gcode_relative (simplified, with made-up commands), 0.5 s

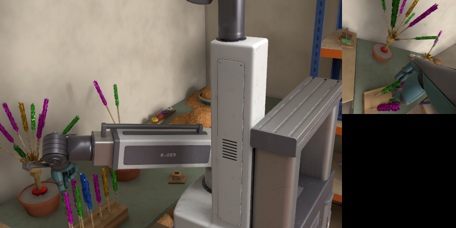R 469 319 995, 1 0 -100, 71 -71 0, 23, tips 15 29 122, 23 66 123, 7 67 123, -9 31 78, -18 33 70. Base. Camera -453 979 1696, 54 -74 -40, -82 -57 -5

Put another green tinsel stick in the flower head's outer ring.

G91 G1 X0.0 Y0.0 Z0.0 A0.0 B0.0 C0.0 S6.6
M100 (thumb) 0.0 8.3 0.4
M100 (index) 0.1 -11.3 -1.9
M100 (middle) 0.0 -9.0 0.1
